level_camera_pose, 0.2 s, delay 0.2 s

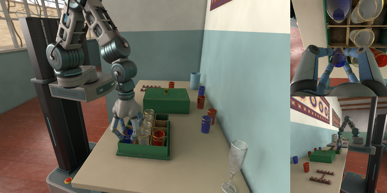R -78 395 558, -1 100 -1, 60 0 -80, 50, tips 0 -36 157, 34 0 157, 0 33 157, -34 0 157. Base. Camera 481, -1 39 92, 100 2 0
R481599389499600499560500420050t500500500i500500500m500500500r500500500 B500500500

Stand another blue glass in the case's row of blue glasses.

R481597389500600499560500420062t500496501i507500500m500508500r493500500
